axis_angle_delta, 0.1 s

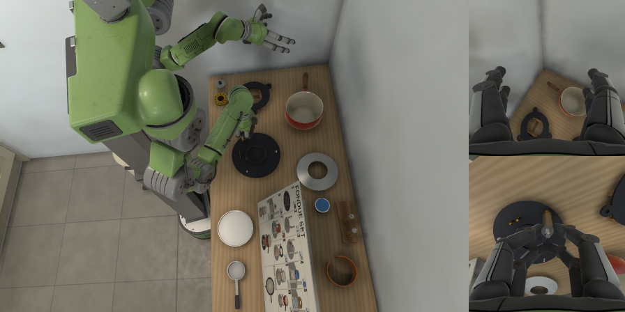R 268 5 864, 1 0 -100, 57 82 1, 11, tips 18 -12 145, 18 15 145, -18 5 145, -18 -4 146. L 458 200 1162, 79 21 -58, 26 -97 0, 126, tips 18 74 147, 18 -74 147, -18 -74 147, -18 74 147. Base. Camera 202 -607 2040, -1 40 -91, 96 -24 -11

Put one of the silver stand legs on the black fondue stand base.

right position: -0.7 -0.5 0.0; rotation: -0.01 0.03 -1.00 22.8; gripper: 0.0; thumb: 0.0 1.5 -0.7; index: 0.0 -2.3 -1.1; middle: 0.0 -2.1 -1.3; ring: 0.0 2.2 -1.3
left position: 0.0 0.0 0.0; rotation: 0.03 -0.99 0.10 0.1; index: 0.0 0.0 0.0
base: 0.0 0.0 0.0
